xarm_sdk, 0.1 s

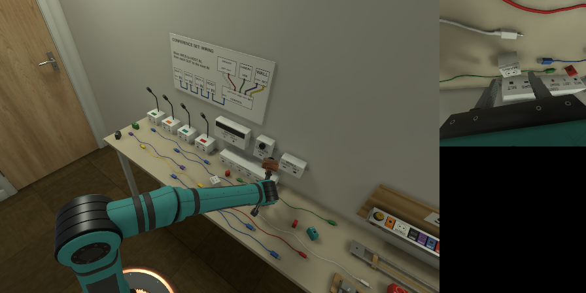R 756 -82 73, 49 30 -82, -51 86 0, 63. Base. Camera 180 -367 880, 53 54 -65, 74 -67 5
arm.set_servo_cartesian([755.9, -82.0, 72.9, 179.8, 35.0, -149.4])
arm.set_gripper_position(486)
base.move(0.0, 0.0, 0.0)

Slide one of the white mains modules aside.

arm.set_servo_cartesian([758.1, -81.1, 69.6, 179.7, 34.9, -149.4])
